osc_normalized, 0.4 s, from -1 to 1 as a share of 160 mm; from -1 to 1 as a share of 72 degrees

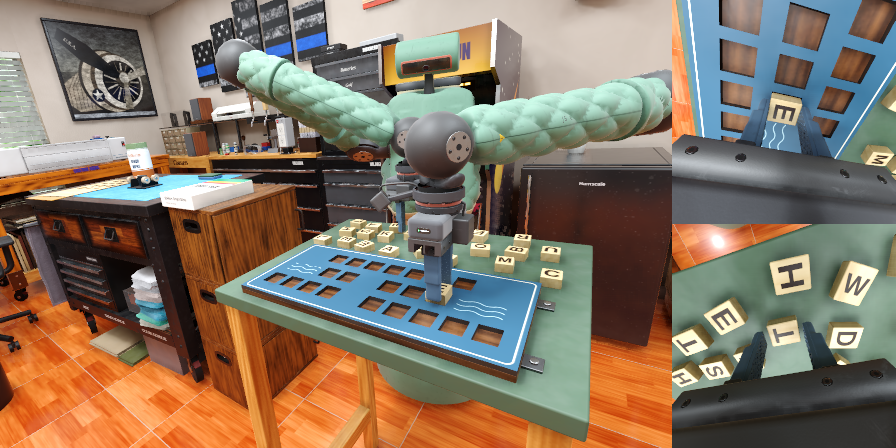R 612 -61 28, 0 0 -100, 43 90 0, 46. L 909 -19 38, 0 0 -100, -92 39 0, 35. Base. Camera 1390 -45 297, -92 -24 -30, -22 97 -10

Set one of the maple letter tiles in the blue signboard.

[0.000, 0.001, -0.031, -0.005, -0.002, 0.000, 0.57, -0.002, 0.001, -0.035, 0.000, 0.000, 0.000, 0.16, 0.000, 0.000, 0.000]
